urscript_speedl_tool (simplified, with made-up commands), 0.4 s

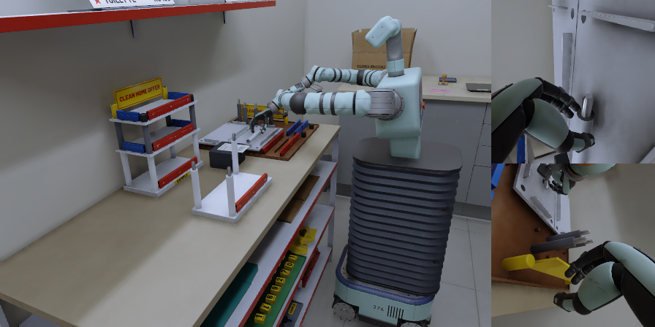R 209 506 1946, -38 86 33, -87 -21 -45, 24, tips 13 21 104, 18 57 105, 3 57 105. L 30 576 1685, -27 74 -62, 92 0 -39, 34, tips 13 -16 105, 18 -62 106, 3 -63 106. Base. Camera 1507, -2 40 91, 100 5 0

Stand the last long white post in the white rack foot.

right: speedl(in_tool([0.000, 0.000, 0.000, 0.00, 0.00, 0.00]), a=5)
right: rq_move(179)
right: set_thumb([0.000, 0.000, 0.000])
right: set_index([0.000, 0.000, 0.000])
right: set_middle([0.000, 0.000, 0.000])
left: speedl(in_tool([0.010, 0.001, 0.009, 0.00, 0.02, 0.00]), a=5)
left: rq_move(146)
left: set_thumb([0.000, 0.000, 0.000])
left: set_index([0.000, 0.000, 0.000])
left: set_middle([0.000, 0.000, 0.000])
set_base([0.000, 0.000, 0.000])
